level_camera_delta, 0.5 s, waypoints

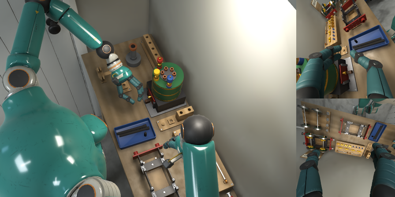R 124 873 273, 1 100 0, -61 1 80, 126, tips 0 -75 146, 12 74 147, -12 74 147. L -30 1124 621, 52 58 -62, -80 58 -14, 21, tips 0 20 146, 12 -18 146, -12 -18 147. Base. Camera 1277, 2 87 48, 100 -2 0

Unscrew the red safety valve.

R500500500i500500500m500500500 L453460567525581499501t500500500i500499500m500500500
